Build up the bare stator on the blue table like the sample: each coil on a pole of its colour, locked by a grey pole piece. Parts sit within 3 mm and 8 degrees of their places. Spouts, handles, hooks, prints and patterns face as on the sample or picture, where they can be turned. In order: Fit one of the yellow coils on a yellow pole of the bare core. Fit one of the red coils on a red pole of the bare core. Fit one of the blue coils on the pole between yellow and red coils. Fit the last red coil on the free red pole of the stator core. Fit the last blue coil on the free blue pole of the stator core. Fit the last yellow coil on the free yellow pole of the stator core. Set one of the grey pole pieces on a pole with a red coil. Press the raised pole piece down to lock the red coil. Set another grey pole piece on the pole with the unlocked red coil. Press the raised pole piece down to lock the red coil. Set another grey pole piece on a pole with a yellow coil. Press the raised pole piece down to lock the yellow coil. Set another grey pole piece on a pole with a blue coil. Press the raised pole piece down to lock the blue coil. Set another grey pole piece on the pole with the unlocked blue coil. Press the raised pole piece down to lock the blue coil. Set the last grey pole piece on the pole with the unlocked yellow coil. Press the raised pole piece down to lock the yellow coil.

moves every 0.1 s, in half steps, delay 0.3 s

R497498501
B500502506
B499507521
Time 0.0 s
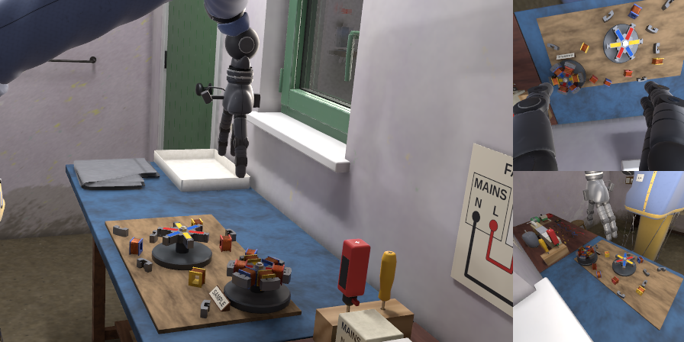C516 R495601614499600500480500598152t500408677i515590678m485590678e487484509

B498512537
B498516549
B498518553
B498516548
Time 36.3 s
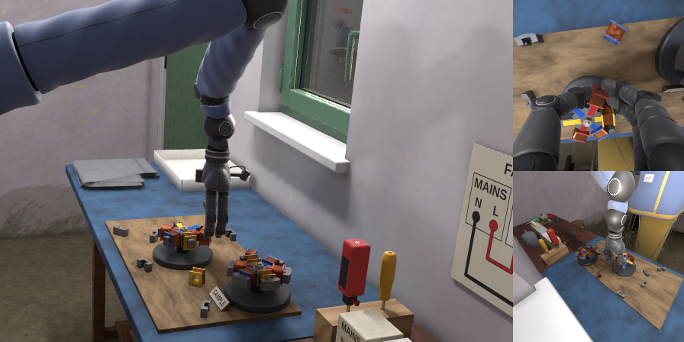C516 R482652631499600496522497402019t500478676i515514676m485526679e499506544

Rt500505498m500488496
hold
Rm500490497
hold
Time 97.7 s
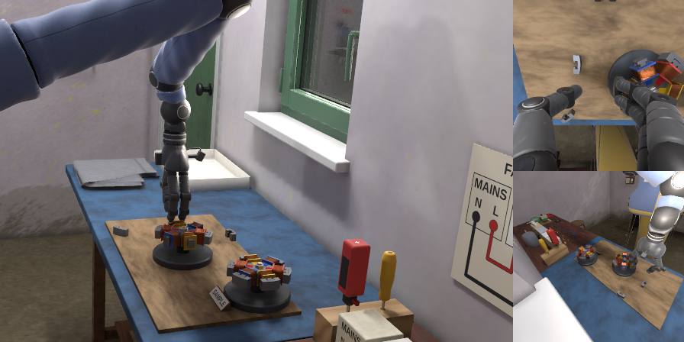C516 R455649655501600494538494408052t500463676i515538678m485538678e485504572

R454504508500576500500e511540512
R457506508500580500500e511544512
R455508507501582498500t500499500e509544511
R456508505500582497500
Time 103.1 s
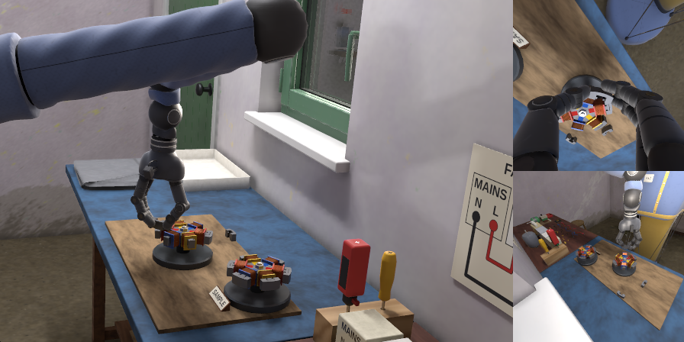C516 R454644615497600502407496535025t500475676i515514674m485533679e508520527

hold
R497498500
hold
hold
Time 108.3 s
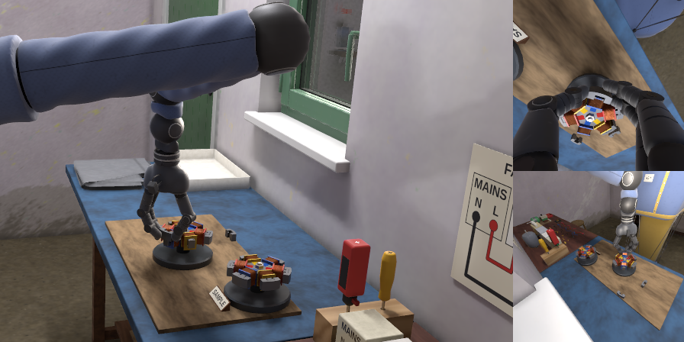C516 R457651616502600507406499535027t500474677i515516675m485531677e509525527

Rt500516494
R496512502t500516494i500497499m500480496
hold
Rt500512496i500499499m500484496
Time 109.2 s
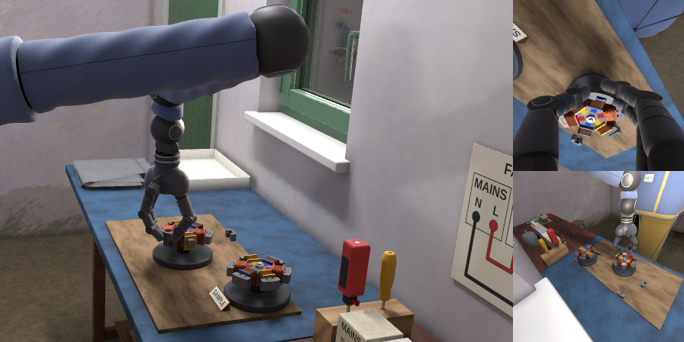C516 R457651616502600508406499535025t500476675i515513674m485534678e509525526

R497466500500502500500t500486501i500519502m500510500e496474489
R494460498500514500500i500519503m500507500
R493464496499532502500t500490501i500517502m500503499
R494476495500554503500m500497500
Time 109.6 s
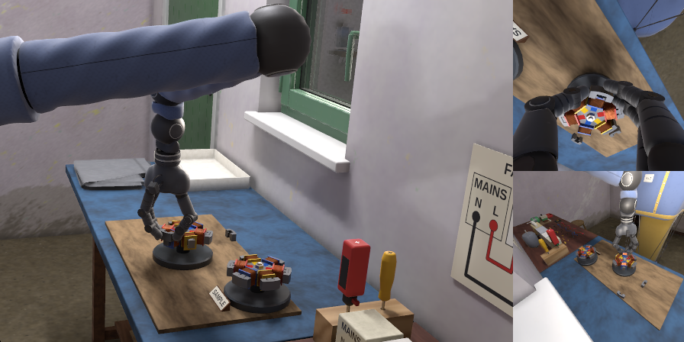C516 R457649617502600508407499536034t500471675i515519675m485537678e509522525

R492490494502574504500i500504501m500497500e502506494
R490496494500582506500e502510501
R488496493499582504500i500501501e500500503
R489496491499582504500e489472509
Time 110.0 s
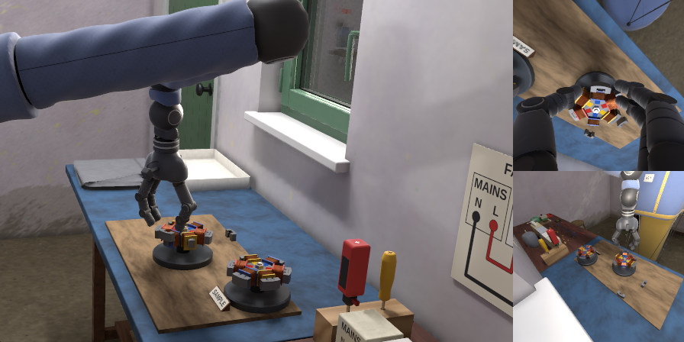C516 R456643615503600508422497563057t500460676i515538677m485541678e508520524

R491498492499582504500e491474508
R490498494498582506500e500500503
R489502491498582506500e505516497
R491504492498580506500e507520495
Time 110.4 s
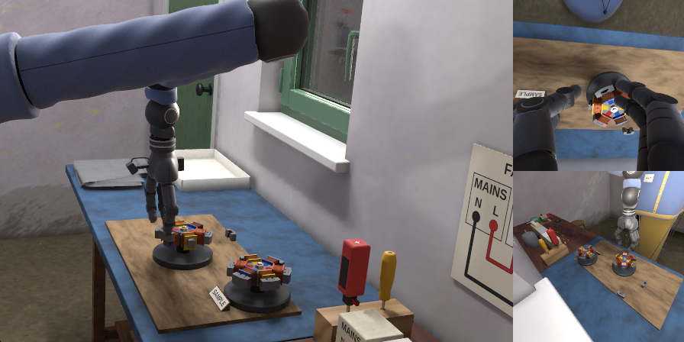C516 R455642613504600505475496597057t500460676i515539678m485540678e507516527

R491504492498572506500e508522491
R490506494498550506500e505518494
R491510495497526503500e505518497
R494506498500510500500e504512495
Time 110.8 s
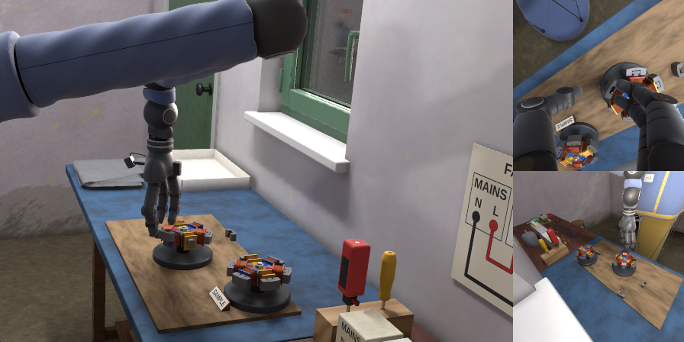C516 R453643611501600502536498593057t500460676i515539678m485540678e508519526

hold
R497498500500500500500
hold
hold
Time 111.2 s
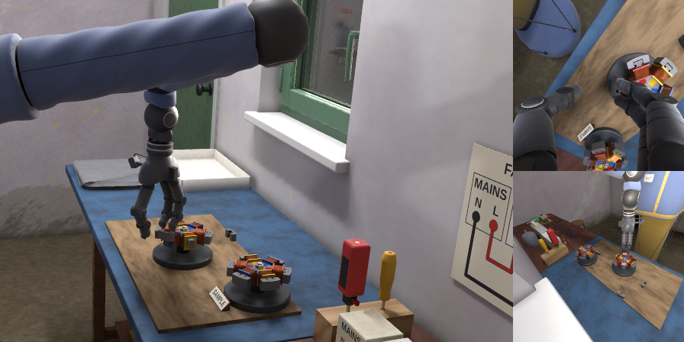C516 R452645610500600501553499585057t500460676i515539678m485540678e508521526

R497504503498500499500
R496512502
R496516502
R497518500
R496524499i500501500
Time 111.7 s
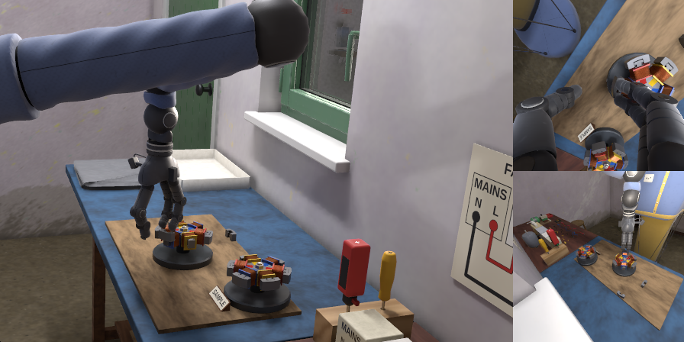C516 R452646610500600500553500585057t500460676i515539678m485540678e508522527

R495530496
R492534494i500501501
R492534494
R492534494
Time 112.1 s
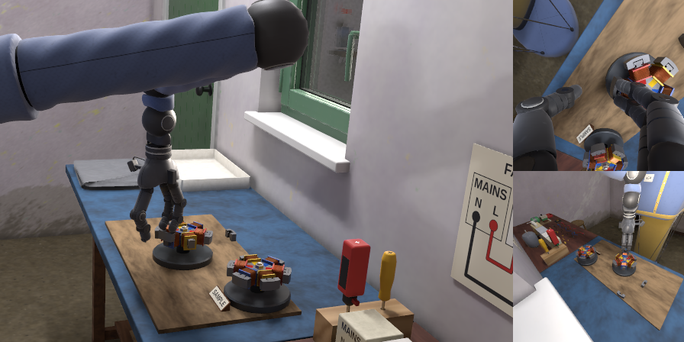C516 R452647611502600502553497585057t500460676i515539677m485539677e509523527

R494532495i500501502m500500502
R495528496
Rm500502503
hold
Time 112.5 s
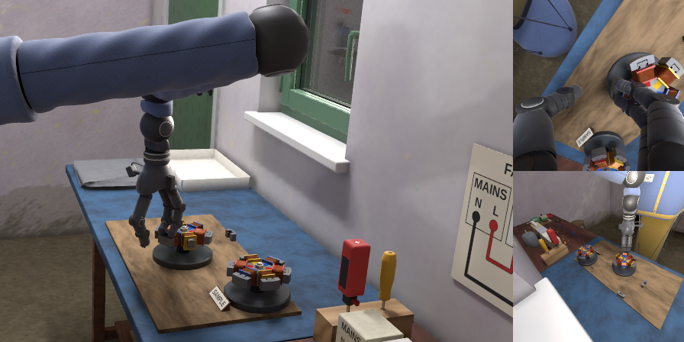C516 R452650610502600503553496585057t500460676i515540677m485539677e509526527

Ri500501503m500503503
Rm500504503
Ri500502503
R494522498490500505500t500502500i500499502m500501502
R496506499495500503500t500503500i500498501m500498501
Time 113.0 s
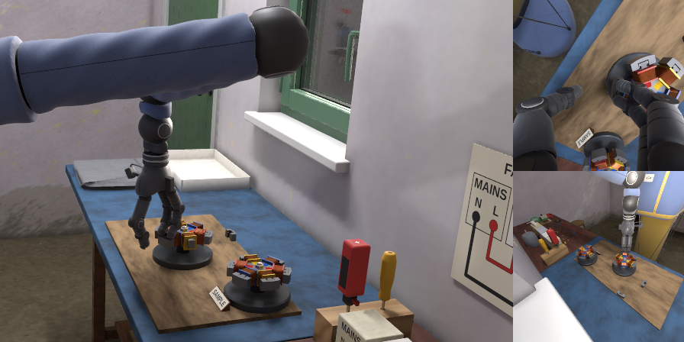C516 R452651610503600504553495585056t500460676i515539677m485537677e509526527

R500486503499500502500t500508499i500494500m500494500e498486493
R505472510497500500500t500513498i500489498m500490498
R512464520497498500500t500499501i500500499m500501500
R528470544497492500500t500495501i500503500
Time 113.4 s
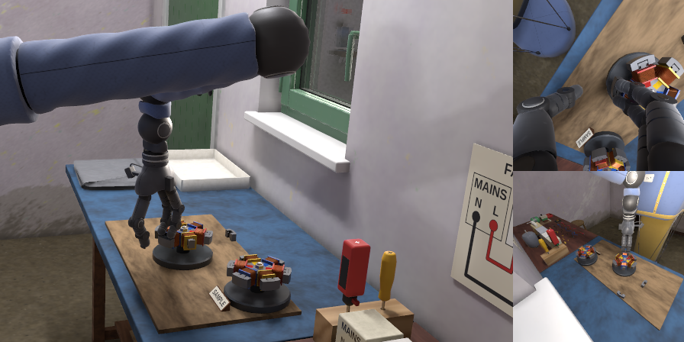C516 R452650610503600505553494584051t500463676i515537678m485536678e509524526

R547474568497484500500
R560482584497474500500e491488532
R564490588498466499500e488490542
R564498588498460499500e487498549
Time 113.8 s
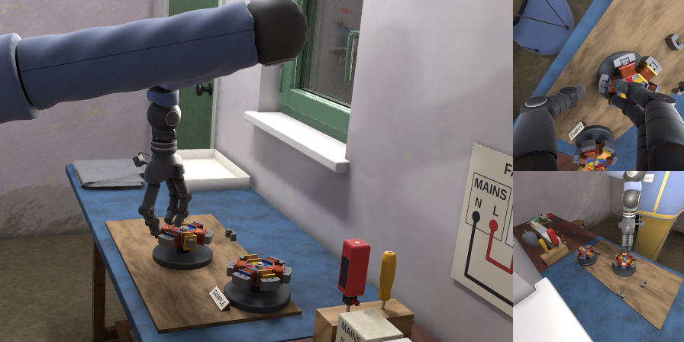C516 R459643620502600504548496588050t500463676i515536678m485536678e508520530

R564502588498458499500e485500555
R566508587498458499500e481504563
R564512588498458499500e479508569
R564518588498460499500e475512576
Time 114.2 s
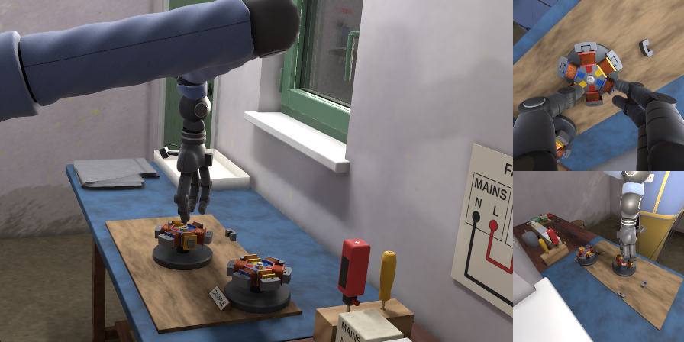C516 R473643639501600502520498598051t500462676i515536678m485536678e504518541

R563524587500460497500e473516579
R558532577500466497500e474524575
R548536567500474497500e475530567
R534536547501484498500
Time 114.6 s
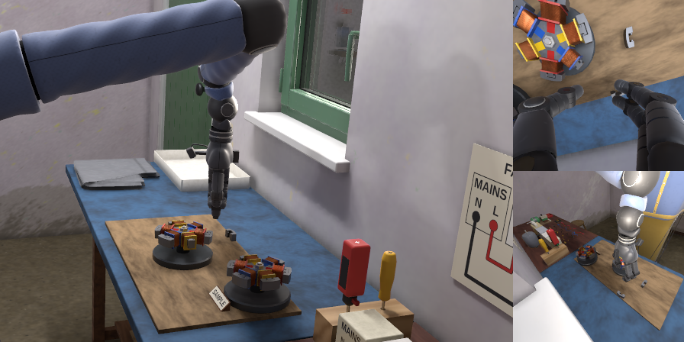C516 R488647659500600500489500599052t500462676i515536678m485536678e498519558

R521534528501494498500
R510526513
R500518506
R499508502
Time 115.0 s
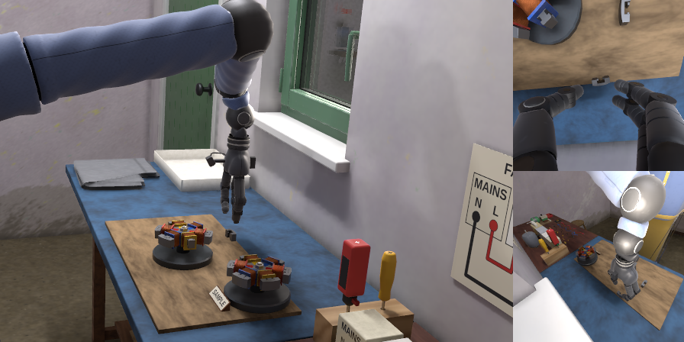C516 R497654670499600499476501597052t500462676i515536678m485536678e494525569

hold
hold
hold
hold
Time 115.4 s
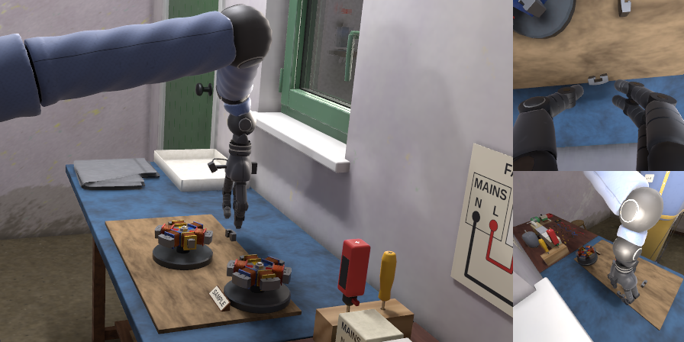C516 R497657671500600500476500597052t500462676i515536678m485536678e494527570

R496512499
R496528499
R496536499
R497536497
R497528497e498520512
R497520500
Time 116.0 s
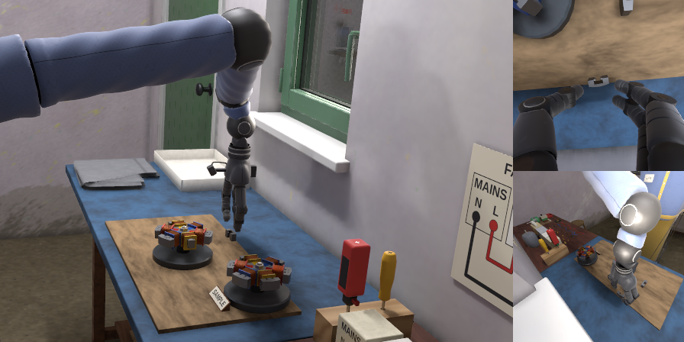C516 R497662670500600500476500597052t500462676i515536678m485536678e495531570

hold
R497502500
hold
hold
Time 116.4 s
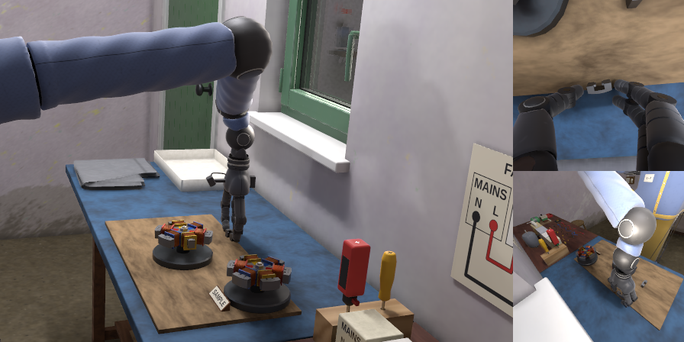C516 R497668670500600500476500597052t500462676i515536678m485536678e495534571

Rt500508500i500492500m500491500
Rt500512500i500489500m500488500
Rt500512500i500489500m500488500
Rt500503499i500498500m500498499
Rt500509496i500492497m500495497
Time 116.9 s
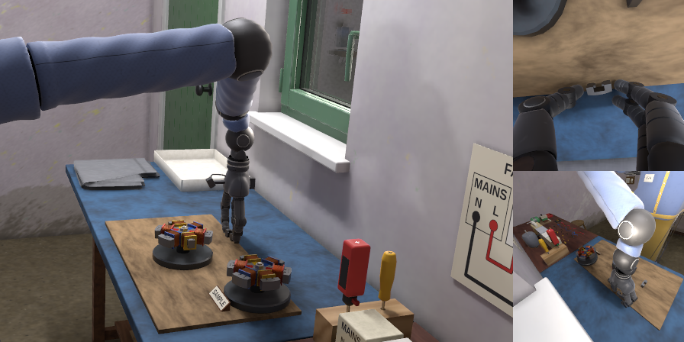C516 R497668670500600500476500597045t500466677i515533678m485533678e495534571

Rt500517493i500485495m500490496
R495488496t500520492i500482494m500487495
R489472488t500520493i500479494m500488497
R475452471500492500500i500477493
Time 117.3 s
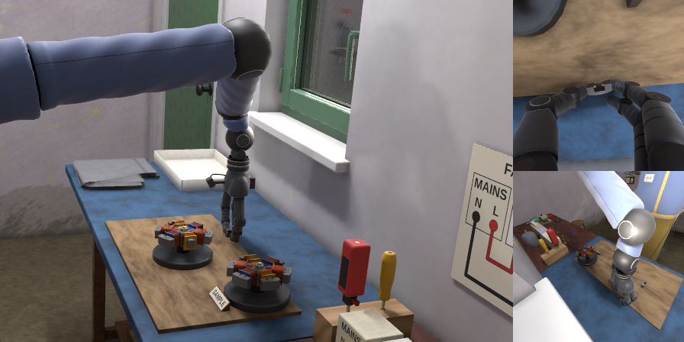C516 R497668670500600500476500597034t500471676i515530678m485525677e495534571

R460436448502478501500i500475492
R449430431502466501500i500473492m500497500e517434433
R442434423502458501500t500516495m500499500e513432432
R444446430500460503500e510446438
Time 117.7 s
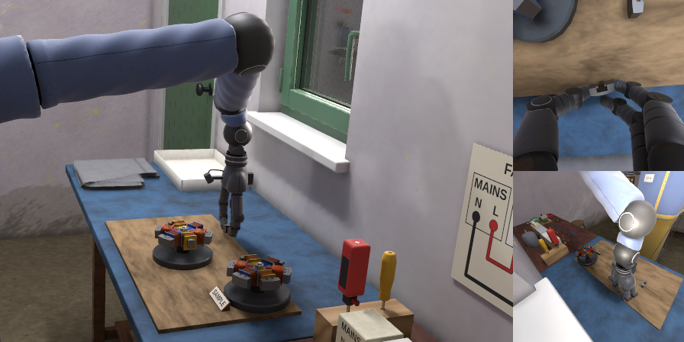C516 R493661665500600500472500596023t500476674i515533679m485511673e497526563

R457462443499468504500t500515495i500475492m500501500e509466452
R468480460499480504500t500514496i500478494m500502501e507482467
R477494475500490503500t500513496i500479494
R486500486499496502500t500512496i500477493m500503501
